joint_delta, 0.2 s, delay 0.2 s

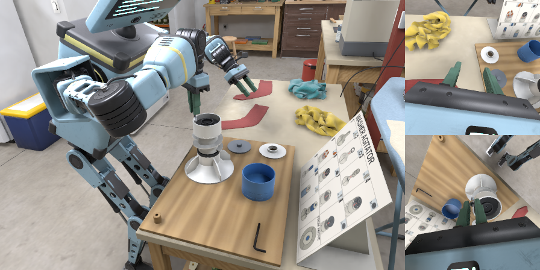R joints 125 37 -77 118 -75 104 -147, 404 -140 1057, 0 -1 -100, -77 63 -1, 12. L joints 97 73 -76 132 -131 55 49, 515 261 965, 70 -26 -67, -35 -94 0, 52. Torso joints 407. Camera 698 -890 1443, -29 81 -51, 95 31 -5

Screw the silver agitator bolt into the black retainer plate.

R520352453382481462452488 L502498501502500503501500
